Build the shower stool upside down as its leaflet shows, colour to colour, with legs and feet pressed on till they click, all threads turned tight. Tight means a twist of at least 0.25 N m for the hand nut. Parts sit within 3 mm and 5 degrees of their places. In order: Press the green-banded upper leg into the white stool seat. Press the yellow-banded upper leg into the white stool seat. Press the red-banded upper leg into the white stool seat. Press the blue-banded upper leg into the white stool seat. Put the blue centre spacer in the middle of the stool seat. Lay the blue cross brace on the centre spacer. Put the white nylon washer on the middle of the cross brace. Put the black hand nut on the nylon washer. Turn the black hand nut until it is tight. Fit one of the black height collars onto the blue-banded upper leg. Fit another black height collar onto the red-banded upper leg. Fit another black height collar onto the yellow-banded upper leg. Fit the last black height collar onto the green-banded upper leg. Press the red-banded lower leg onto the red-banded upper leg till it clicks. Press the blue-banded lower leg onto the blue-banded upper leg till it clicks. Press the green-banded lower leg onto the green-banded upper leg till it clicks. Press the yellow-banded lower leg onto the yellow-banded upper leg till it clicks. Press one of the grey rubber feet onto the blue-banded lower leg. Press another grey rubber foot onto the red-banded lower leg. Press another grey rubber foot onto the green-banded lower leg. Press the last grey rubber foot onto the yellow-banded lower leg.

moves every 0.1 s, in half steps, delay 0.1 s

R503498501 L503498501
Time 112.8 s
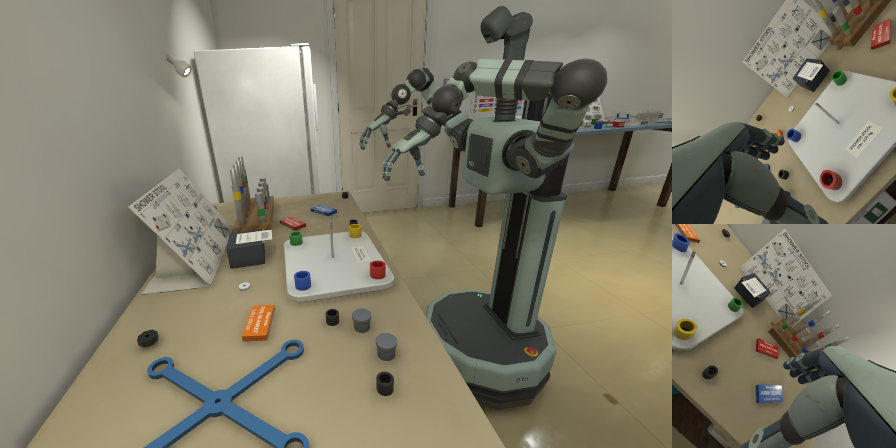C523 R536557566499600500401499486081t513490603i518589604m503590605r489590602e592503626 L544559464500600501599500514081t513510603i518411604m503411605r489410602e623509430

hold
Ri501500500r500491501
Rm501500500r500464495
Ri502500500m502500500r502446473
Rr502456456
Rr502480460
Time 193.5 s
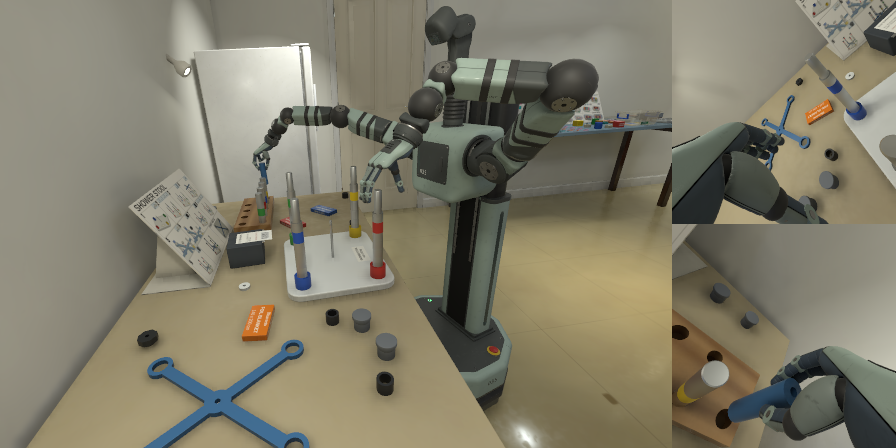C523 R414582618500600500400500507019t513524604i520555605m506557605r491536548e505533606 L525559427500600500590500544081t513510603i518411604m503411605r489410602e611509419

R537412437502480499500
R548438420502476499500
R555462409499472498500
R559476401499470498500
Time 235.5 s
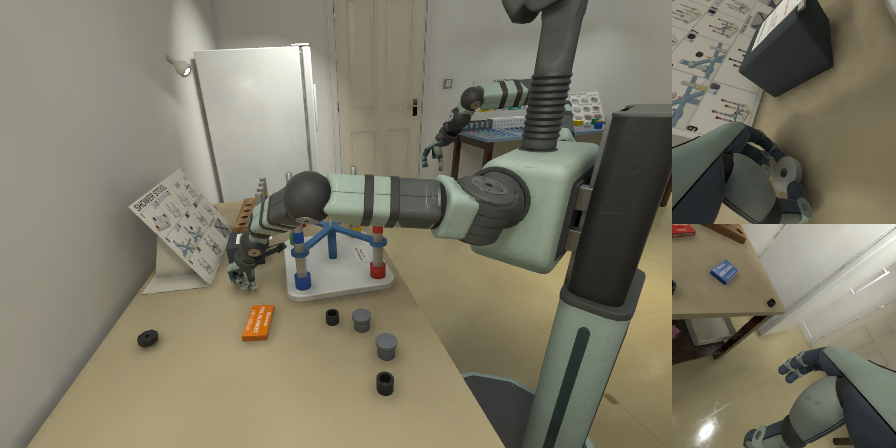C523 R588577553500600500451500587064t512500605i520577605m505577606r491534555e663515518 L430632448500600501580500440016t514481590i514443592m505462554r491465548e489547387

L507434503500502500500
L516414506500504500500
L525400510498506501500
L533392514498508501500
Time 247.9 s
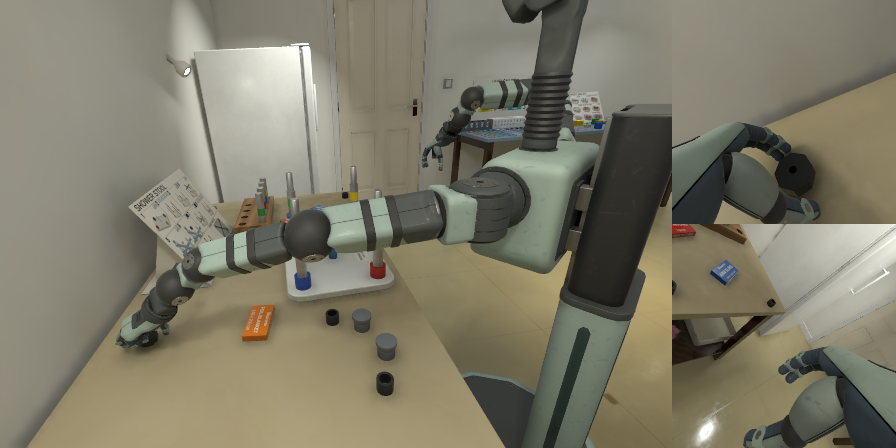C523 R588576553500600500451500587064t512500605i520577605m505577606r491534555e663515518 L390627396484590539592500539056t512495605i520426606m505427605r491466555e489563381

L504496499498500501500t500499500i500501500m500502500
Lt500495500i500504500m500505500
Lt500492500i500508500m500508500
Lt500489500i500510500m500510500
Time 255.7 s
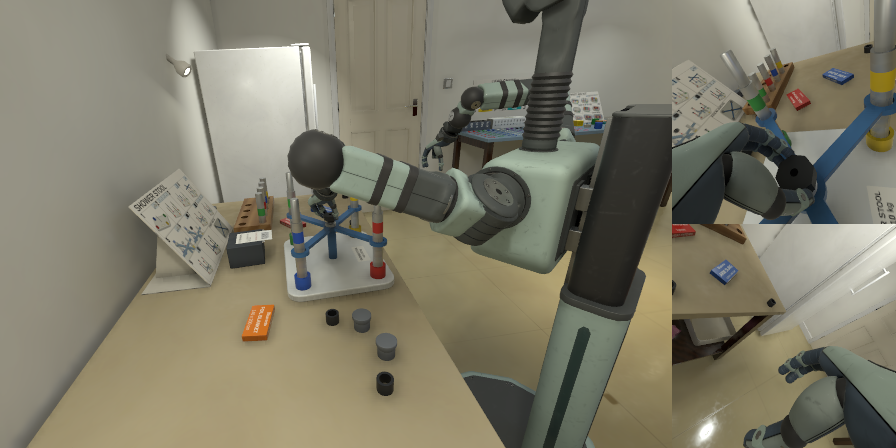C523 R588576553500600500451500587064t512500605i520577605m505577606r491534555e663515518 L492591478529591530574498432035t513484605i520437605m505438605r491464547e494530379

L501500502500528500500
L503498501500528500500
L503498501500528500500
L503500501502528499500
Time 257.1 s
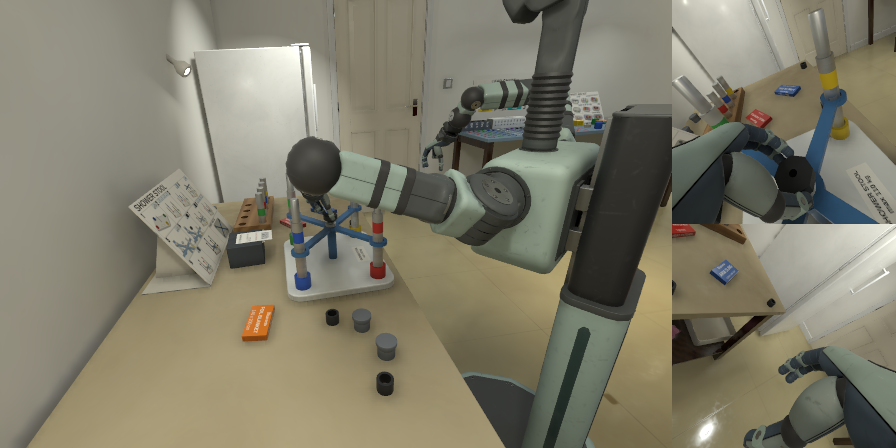C523 R588576553500600500451500587064t512500605i520577605m505577606r491534555e663515518 L492591478539591515539499408039t511486604i520435605m506435605r491464547e493532380

Li500494500r500501504
Lr500500505
Lt501502500r500501505
Lr500501504
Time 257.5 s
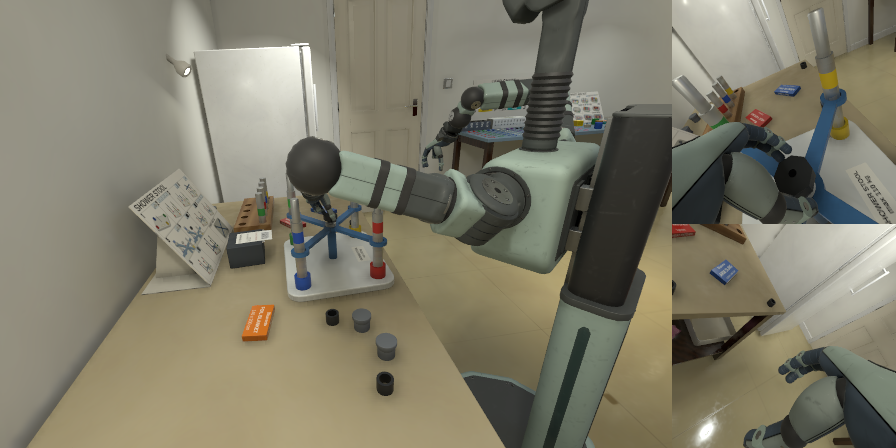C523 R588576553500600500451500587064t512500605i520577605m505577606r491534555e663515518 L492591478539591515539499408051t512493604i520429605m506429605r491465551e493532380

Lr500501503
Lr500501502
hold
Lr500500501
hold
L502498499
L503498498497500507500
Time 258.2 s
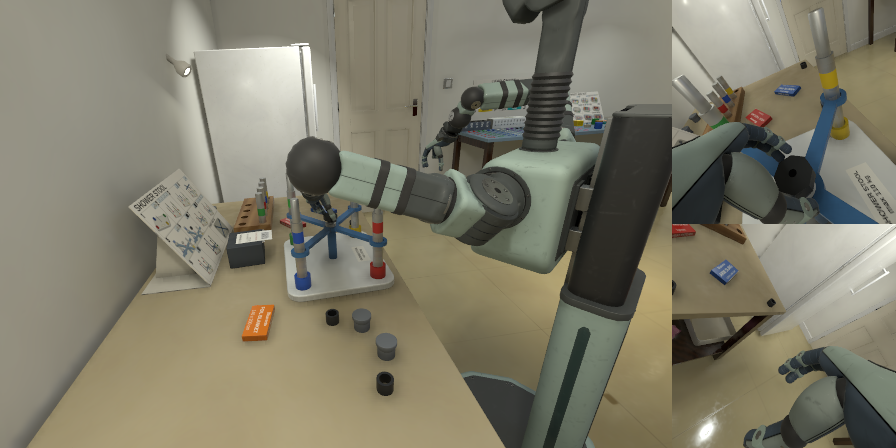C523 R588576553500600500451500587064t512500605i520577605m505577606r491534555e663515518 L492591478539591515539499408052t512493604i520429605m506429605r491466555e493532380

L503498498494500513500
L506498498493500519500
L506498498492500520500
L506498498493500522500
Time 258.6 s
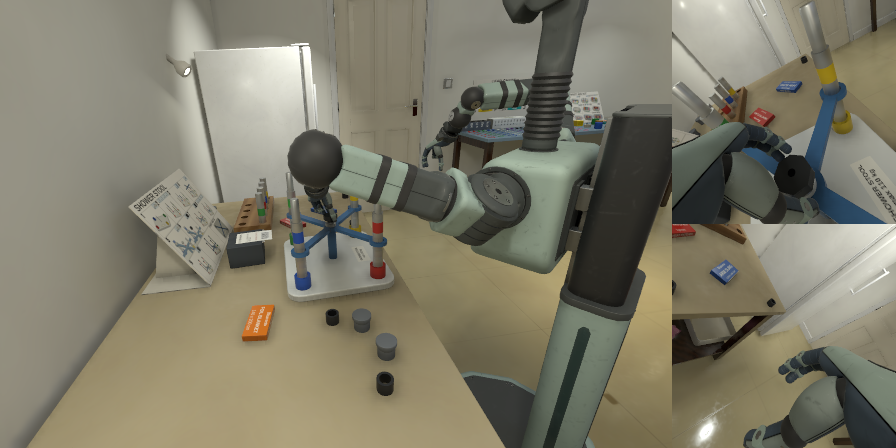C523 R588576553500600500451500587064t512500605i520577605m505577606r491534555e663515518 L492591478530595512539499408052t512493604i520429605m506429605r491466555e494529381

L504498499493500522500
L504498499493500522500
L506498498492500520500
L506498498493500519500
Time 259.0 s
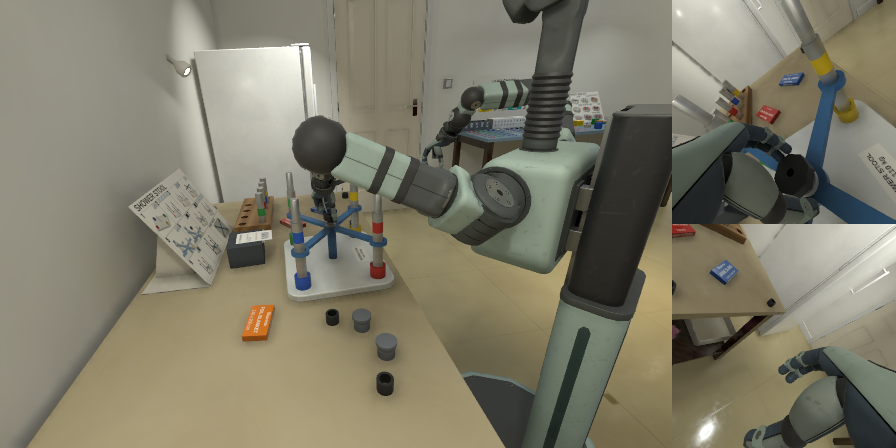C523 R588576553500600500451500587064t512500605i520577605m505577606r491534555e663515518 L493591478515599506540500408052t512493604i520429605m506429605r491466555e496525384

L505498497493500519500
L505498497493500519500
L503500498494494516500
L502500499496462508500
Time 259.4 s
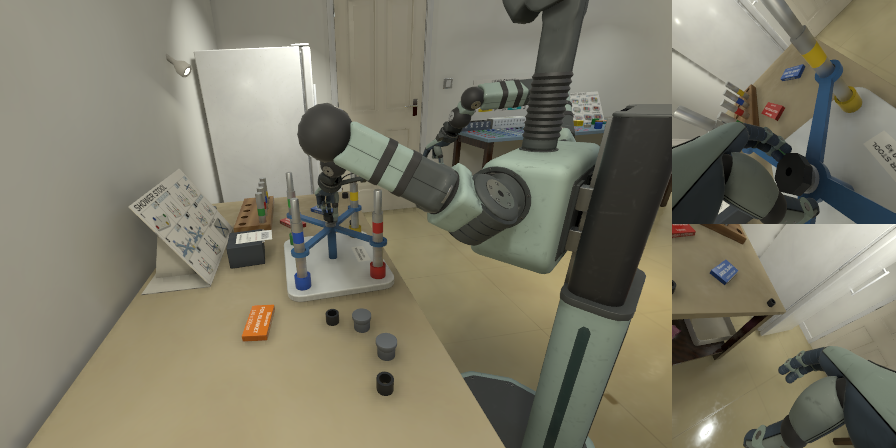C523 R588576553500600500451500587064t512500605i520577605m505577606r491534555e663515518 L493591477502600501540500408052t512493604i520429605m506429605r491466555e498521388

L502500499497426502500
L502498499501406502500
L502496499501406502500t500498500i500502500m499502500
L500496500501418502500t500494500i500506500m499505500
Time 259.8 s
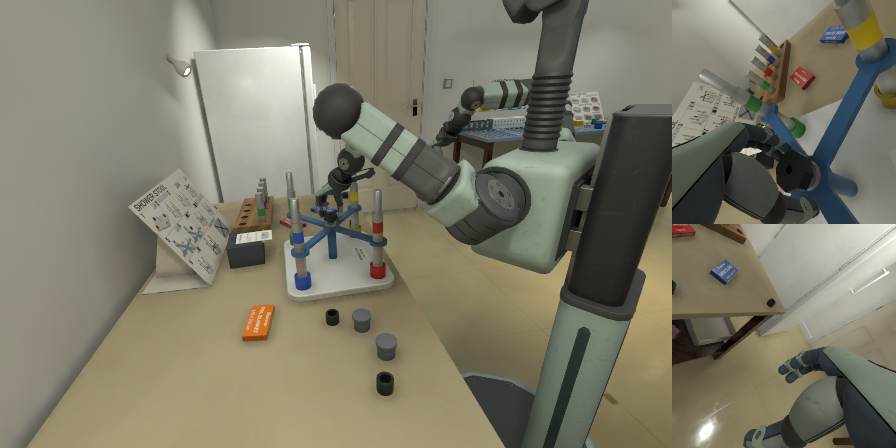C523 R588577553500600500451500587064t512500605i520577605m505577606r491534555e663515518 L493591477500600500580500440052t512493604i520429605m506429605r491466555e504514401

L502498499500436500500t500491500i500509500m500509500
L501500497500462500500t500489500i500511500m500511500
Lt500495500i499500500m500501500
Li499501500m500502499r500500499
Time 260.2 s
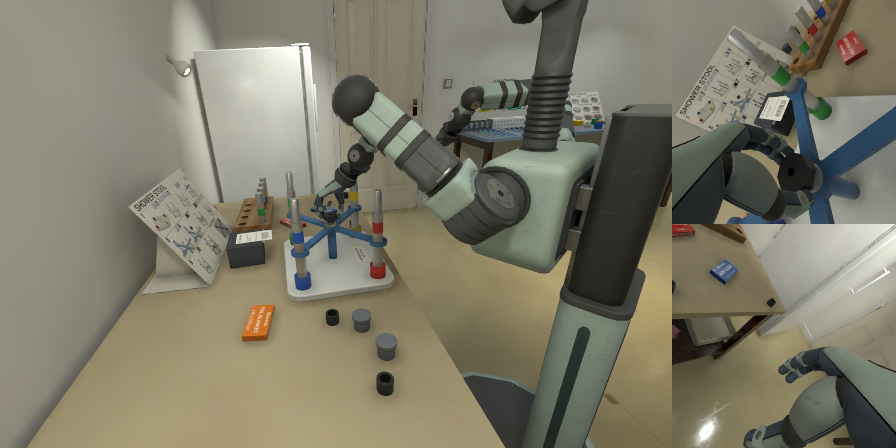C523 R588577554500600500451501587064t512500605i520577605m505577606r491534555e663515518 L493591478500600500597500475036t512484604i521436606m505435606r491466555e512511415

L502500496500508500500t501492498i499504499m500505498r500500498
L501500497500542500500t502484496i499509498m500509497r500500497
L501500497501582497500
L501498497501600497500t501483496i499512498m500511497r500500498
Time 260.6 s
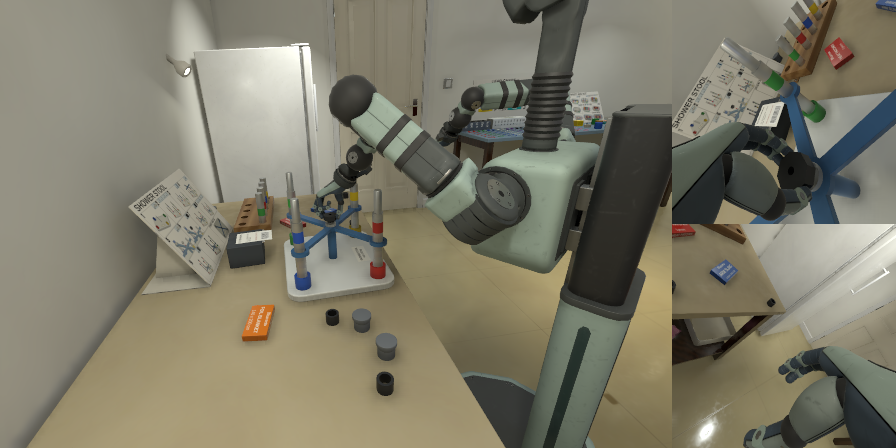C523 R588577554500600500451500587064t512500605i520577605m505577606r491534555e663515518 L493591478500600499590500456034t513481604i520435605m505435605r491466553e510511412

L502498499502600499500r500500498
L503498498500598500500r500500498
L503498498500598500500r500500498
L503498498502602499500
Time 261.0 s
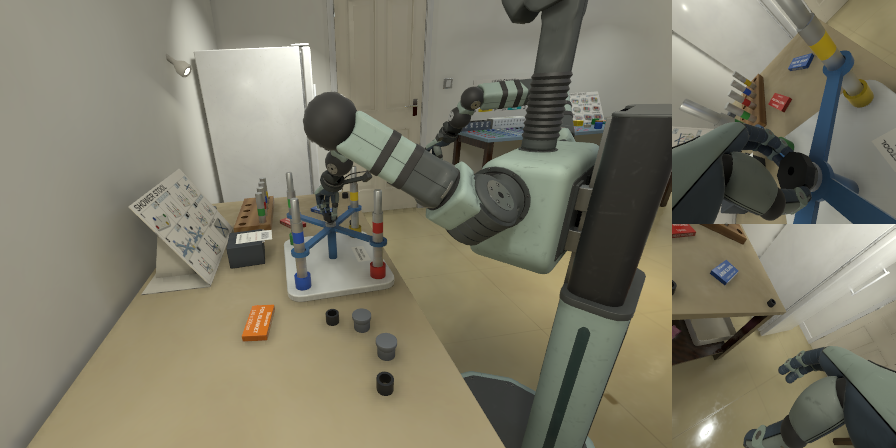C523 R588576553500600500451500587064t512500605i520577605m505577606r491534555e663515518 L492591477500600499540499408033t512481604i520436605m505436605r491466551e500517392

L502498499501606497500r500499498
L502498499501606497500
L503498498500608500500
L503498498500606500500r500499498
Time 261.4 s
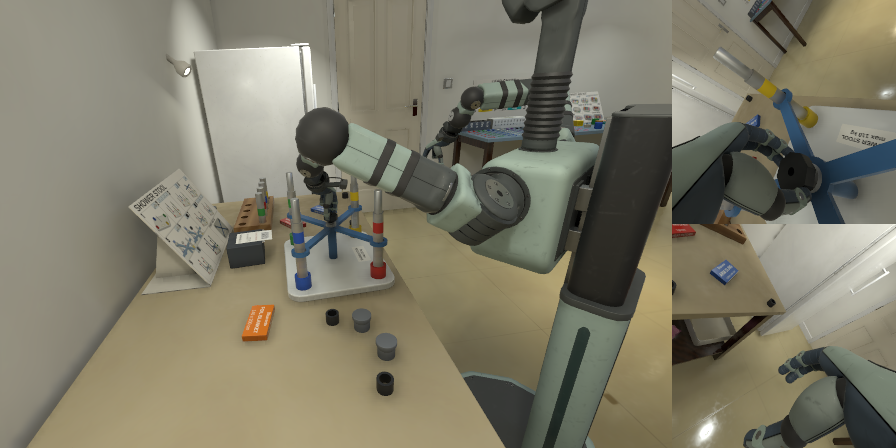C523 R588576553500600500451500587064t512500605i520577605m505577606r491534555e663515518 L492591478500600500467500405033t512482604i520436605m505436605r491465549e497522388

L503500498500608500500
L501500497501606497500
L502498496501606497500
L502498496500606500500
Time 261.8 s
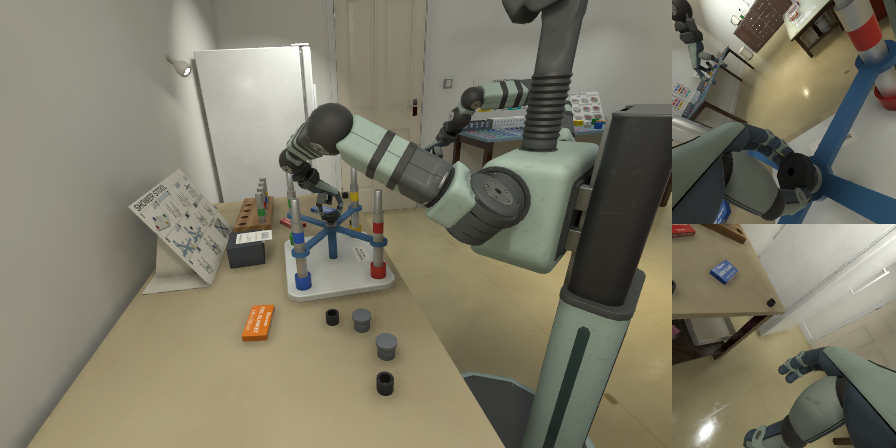C523 R588577553500600500451500587064t512500605i520577605m505577606r491534555e663515518 L492591478500600500411500455033t512482604i520436605m505436605r491464547e500521405

L502498496500604500500
L501498494500606500500
L501498494500606500500
L501498494502604499500t502484496m500510498
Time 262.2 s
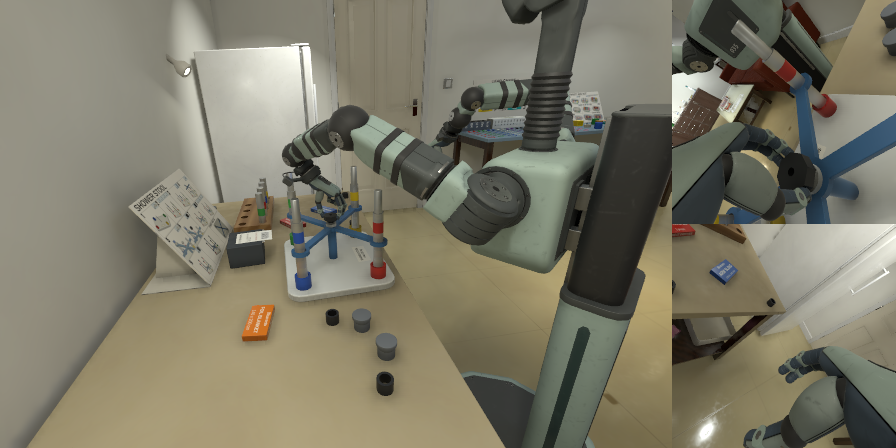C523 R588577554500600500451500587064t512500605i520577605m505577606r491534555e663515518 L492591478500600500404499529033t511482604i520436605m505436605r491464547e509524426

L499500496502578499500t501492498i500505499m500505499
L499500496500538500500t500499500i500499500m500499500
Lt500501500
Li500499500m500499500
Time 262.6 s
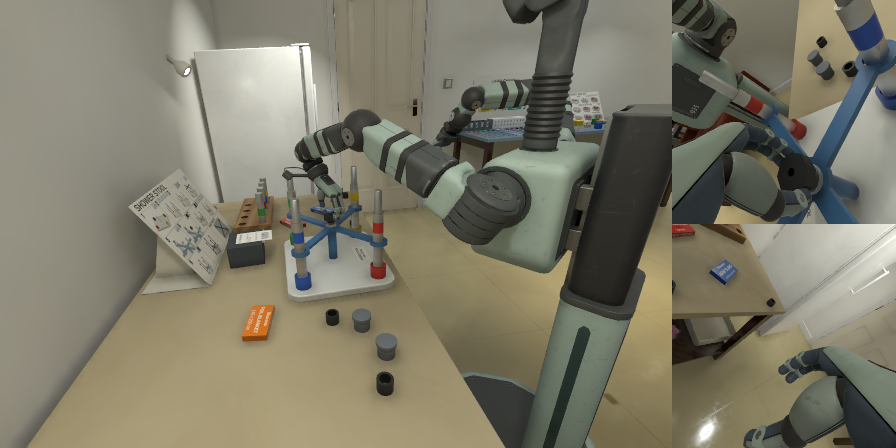C523 R588577553500600500451500587064t512500605i520577605m505577606r491534555e663515518 L493591478500600501427499568036t511483604i520435605m505435605r491464547e515527436

Li500499500m500499500
L501500497t501501500i500498500m500499500
Lt501506500i500495500m500495500r500500501
Lt501511500i500493500m501492500r500501504
Lt501508500i500495500
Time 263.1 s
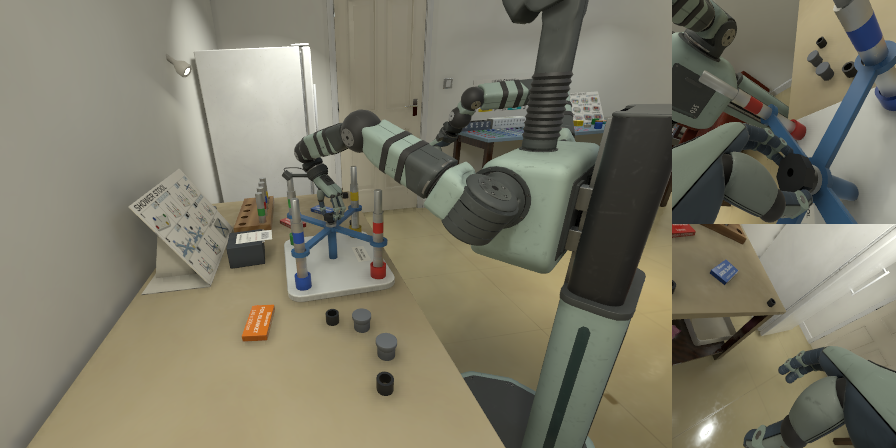C523 R588577553500600500451500587064t512500605i520577605m505577606r491534555e663515518 L492591478500600501427500568040t512485604i520433605m504433605r491464547e515527436

Li500498500m501498500r500501505
Lm500501500r500501505
L499498496
L497500495499490498500
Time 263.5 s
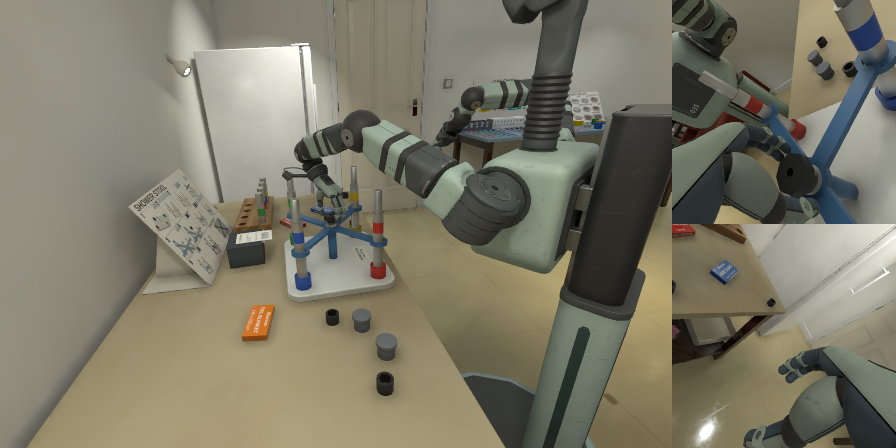C523 R588577553500600500451500587064t512500605i520577605m505577606r491534555e663515518 L492591478500600501426500568053t512493604i520428605m505427605r491466553e515527436

L498500497499454498500r500500501
L499500496500416500500
L499498496500398500500
L501498494500396500500
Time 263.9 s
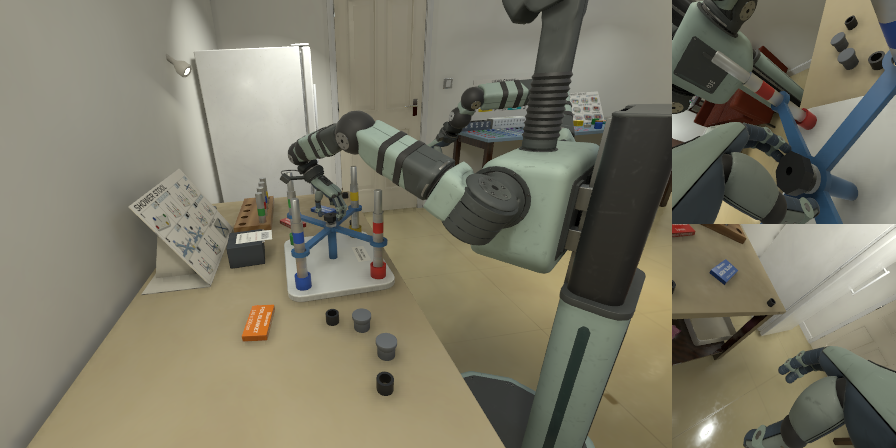C523 R588577554500600500451501587064t512500605i520577605m505577606r491534555e663515518 L492591478500600500409500542053t513493604i520428605m505428605r491466555e511526431

L501498497498394501500
L502496499498394501500
L502498499500394500500
L501498497501396502500
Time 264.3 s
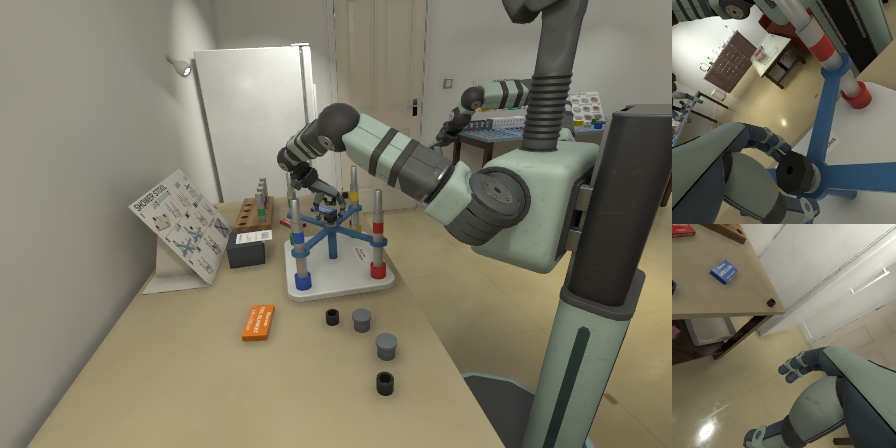C523 R588577553500600500451500587064t512500605i520577605m505577606r491534555e663515518 L492591478500600499405500467053t513493604i520428605m505428605r491466555e502522413

L501498497501396502500
L502498499501394502500
L502498499500394500500
L500498500498394501500
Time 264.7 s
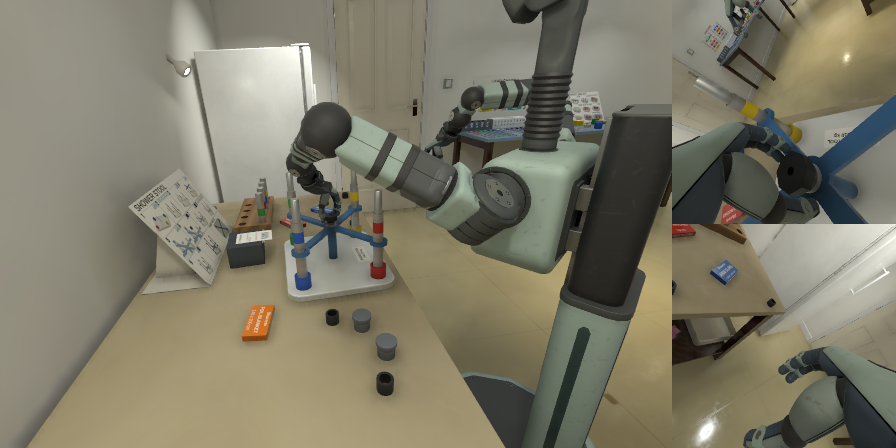C523 R588576553500600500451500587064t512500605i520577605m505577606r491534555e663515518 L492591478500600500454500411053t513493604i520428605m505428605r491466555e498520393

L500498500498394501500
L500498500501398502500
L499498498501402502500t500498500i500502500m500501500
L499498498500402500500t500494500i500505500m500505500
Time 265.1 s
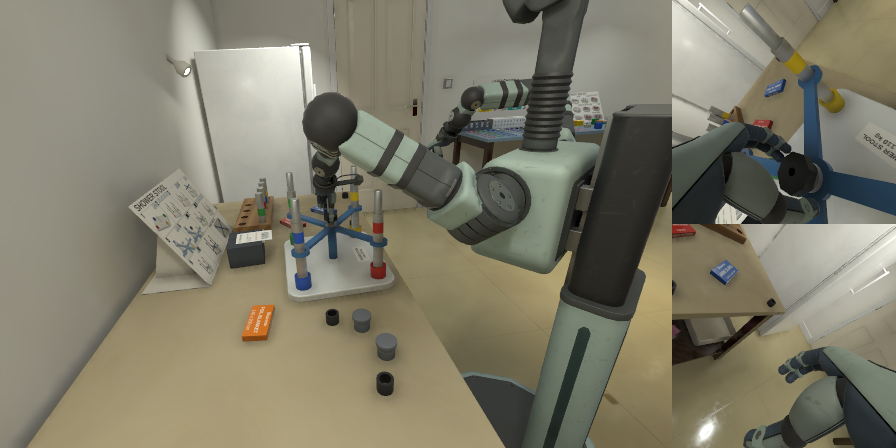C523 R588576553500600500451500587064t512500605i520577605m505577606r491534555e663515518 L492591478501600499527499404053t513493604i520428605m505428605r491466555e501516389

L500498500500406500500t500491500i500508500m500508500
L502500499501438502500t500489500i500510500m500511500
L502500499501474502500t500489500i500511500m500511500
L501500497500494500500t501498500i500499500m500500499
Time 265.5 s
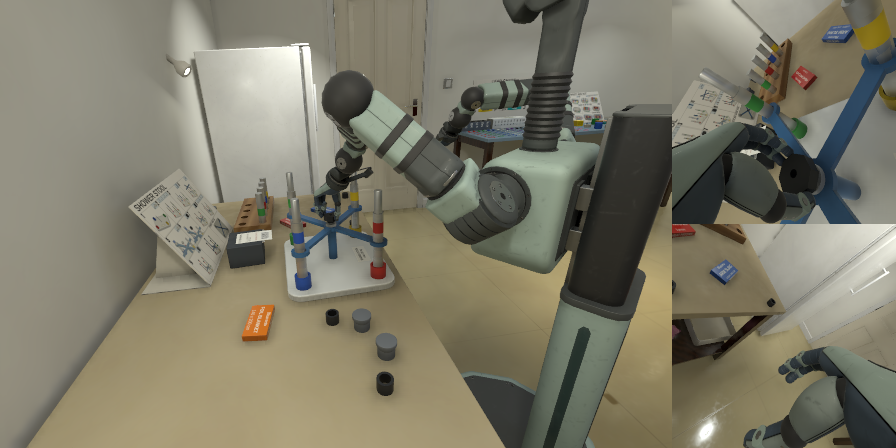C523 R588577554500600500451500587064t512500605i520577605m505577606r491534555e663515518 L492591478501600500577499436038t512487604i520436605m505436605r491466555e508509402

L499500498501504497500t502491499i499501500m500500499r500500498
L499500498499534498500t502483497i499504499m500503498
L499500498500570500500t502482496i499507498m500505498r500500497
L499498498502592499500t502479495i499511498m500509498
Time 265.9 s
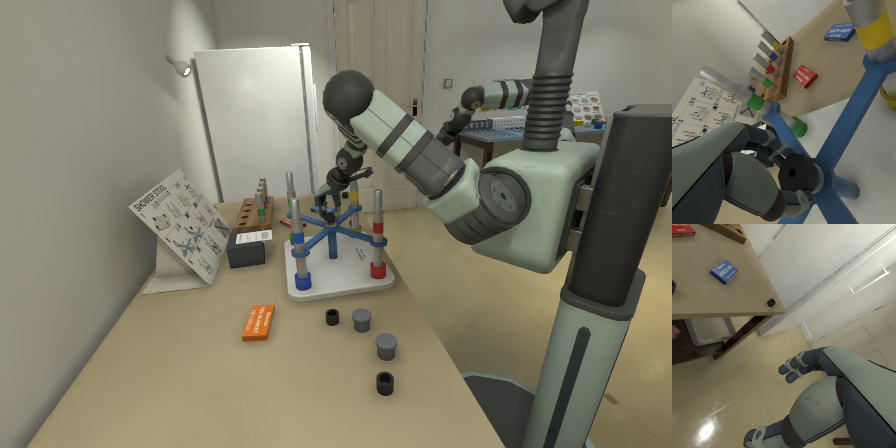C523 R588577553500600500451500587064t512500605i520577605m505577606r491534555e663515518 L492591478502600500573499431034t512485605i519437605m505438605r491466554e507509401

L500498500502600499500m500510498r500500498
L502498499502604499500r500500498
L502498499502606499500t500480495r500500498
L503498498502606499500r500500498
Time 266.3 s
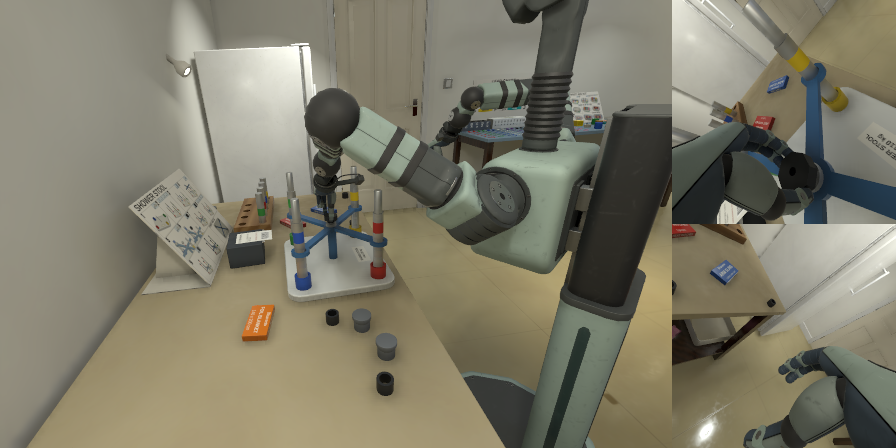C523 R588576553500600500451500587064t512500605i520577605m505577606r491534555e663515518 L492591478501600499513499401033t513483604i519437605m505439605r492466551e501516389

L502498496502606499500
L502498496502606499500r500499498
L501500497500608500500
L501500497500606500500
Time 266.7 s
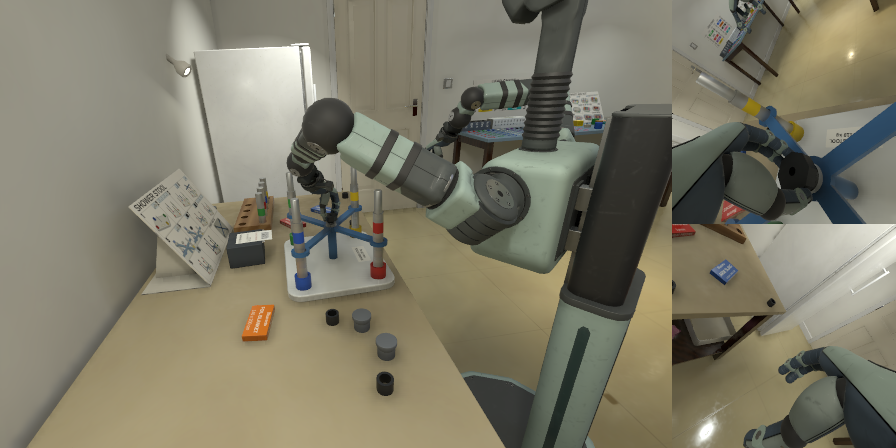C523 R588577553500600500451500587064t512500605i520577605m505577606r491534555e663515518 L492591478501600499440500420032t512482604i520437606m505438605r491466549e499519397

L501498497500604500500
L499498496502606499500t501482495i499512497r500499499
L499500496502606499500
L499500496500606500500
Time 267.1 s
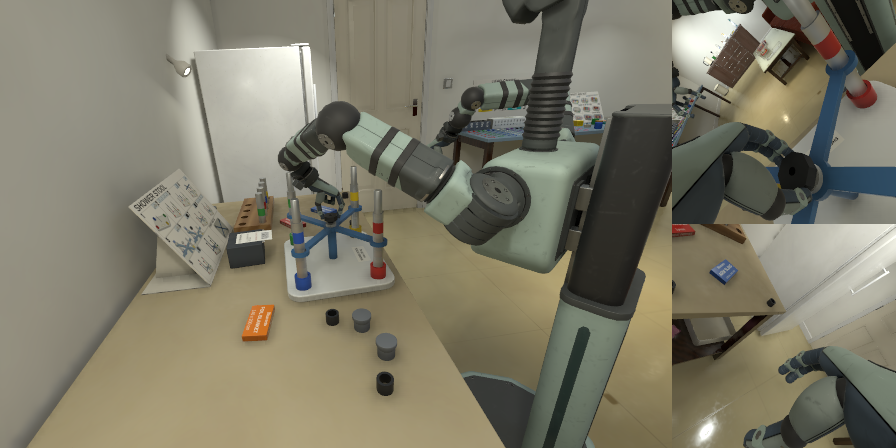C523 R588577554500600500451500587064t512500605i520577605m505577606r491534555e663515518 L492591478500600500402500482032t512482604i520437606m505438605r491465548e504522417

L501498497500606500500
L501498497500606500500
L499500496500606500500
L499500496500606500500
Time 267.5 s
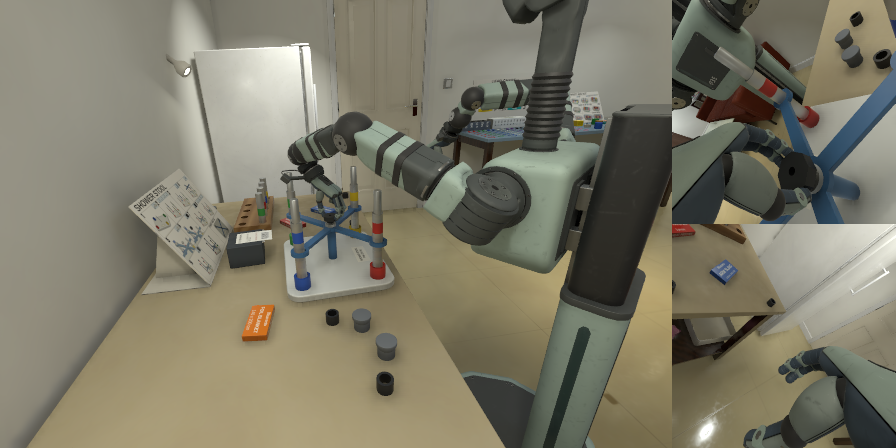C523 R588577554500600500451500587064t512500605i520577605m505577606r491534555e663515518 L492591478500600500417500556032t512482604i520437605m505438605r491464547e512528433

L501498497500582500500t501491498i500506499m500506498
L501498497502542499500t501500500i500499500m500501500
Lm500499500
L498500497t500501500
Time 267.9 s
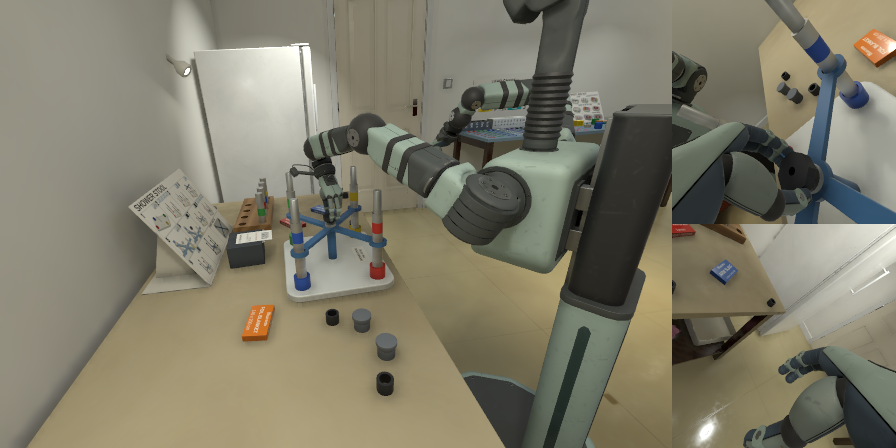C523 R588577553500600500451500587064t512500605i520577605m505577606r491534555e663515518 L493591478501600500460500591034t512483604i520436605m505437606r491464547e518529440

Li500499500m500499500
Lt500501500
Lt500505500i500495500m500496500
Lt500509500i500491500m501491499r500501504
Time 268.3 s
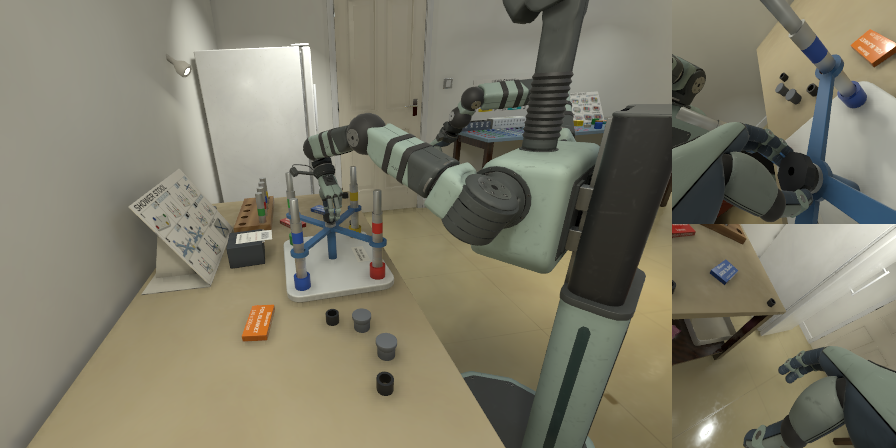C523 R588577553500600500451500587064t512500605i520577605m505577606r491534555e663515518 L492591478501600500460500592037t512484604i520434605m505435606r491464547e518529440

Li500493500m501491499r500502505
Lt501505500i500498499m501496499r500502506
Li500501500r500501504
L499498496r500500503
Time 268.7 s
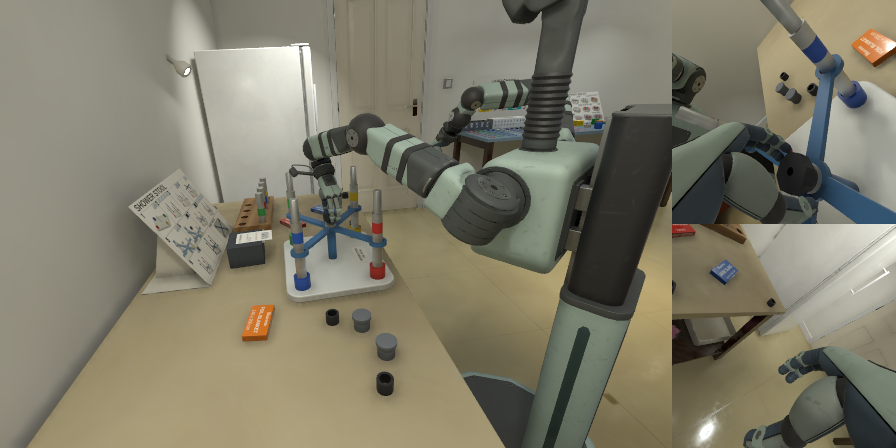C523 R588577553500600500451500587064t512500605i520577605m505577606r491534555e663515518 L492592478501600500459500591053t512492604i520427605m505427605r492466552e518529440

L497498495498494501500
L495500496499458503500
L498500497501420502500m500501501r500500501
L499500496500398500500
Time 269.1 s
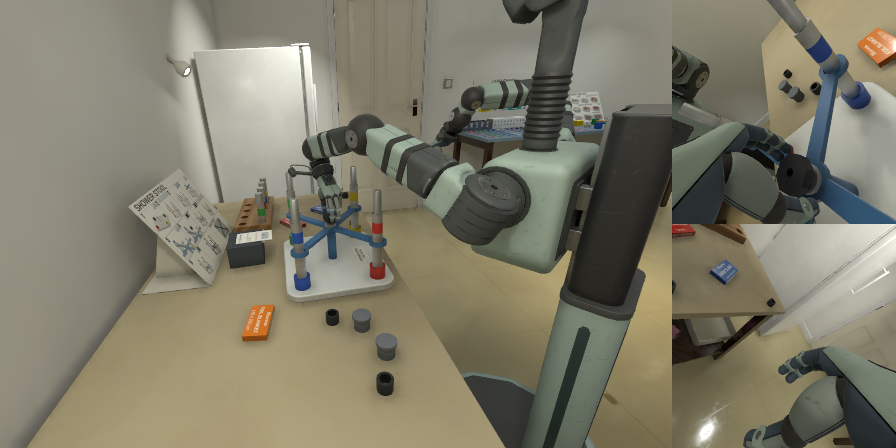C523 R588577554500600500451500587064t512500605i520577605m505577606r491534555e663515518 L492591478500600500449500586053t513493604i520428605m506427605r492466555e517530439

L501498494500394500500
L502498496500394500500
L501496497500394500500
L501498497500396500500
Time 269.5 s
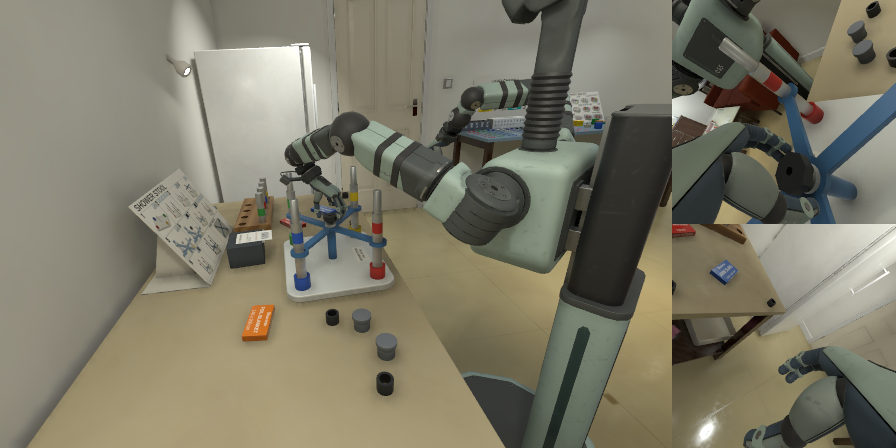C523 R588577553500600500451500587064t512500605i520577605m505577606r491534555e663515518 L492592478500600500404500529052t513493604i520428605m506428606r492466556e508526428

L501498497500396500500
L501498497500394500500
L501498497500396500500
L502498499499396503500
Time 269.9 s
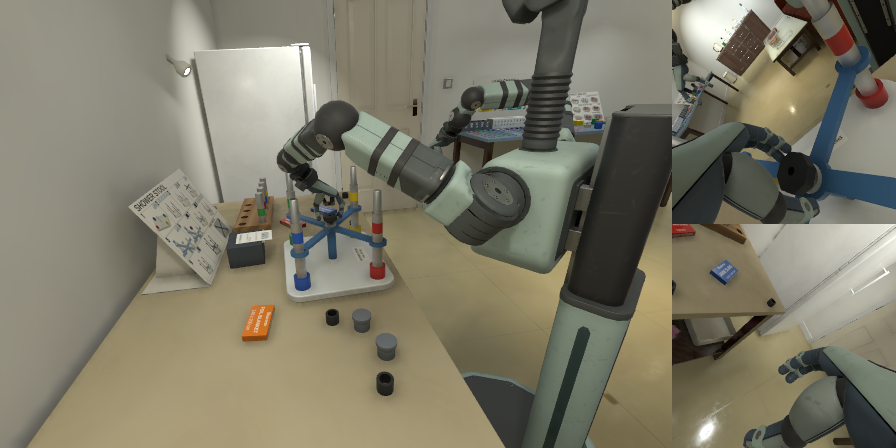C523 R588577553500600500451500587064t512500605i520577605m505577606r491534555e663515518 L492592478500600499411500454052t513493604i520428605m506428606r492466556e502520409

L502498499499396503500
L502498499501394502500
L499498498500394500500
L499498498500394500500t500499500m500501500
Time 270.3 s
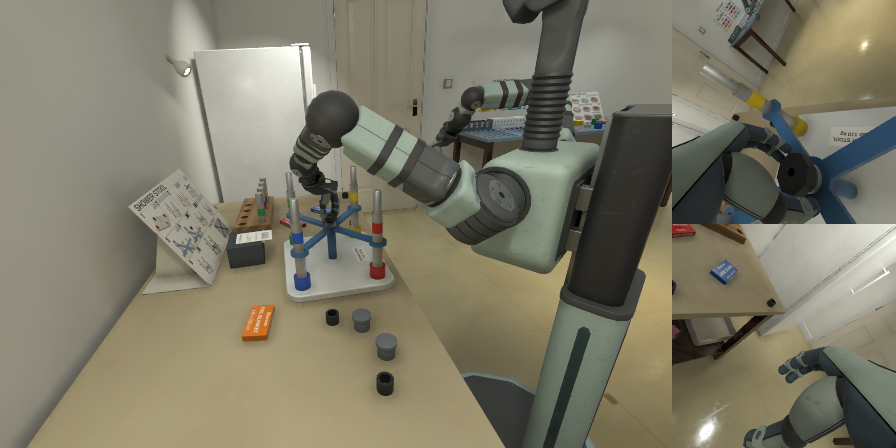C523 R588576553500600500451500587064t512500605i520577605m505577606r491534555e663515518 L492592478500600499467499406052t513493604i520428605m506428606r492466556e501516393

L500498500501400502500t500495500i500503500m500504500
L502498499501412502500t500492500i500507500m500508500
L500498500501440502500t500490501i500510500m500510500
L500500500500472500500t500489501i500511500m500511500
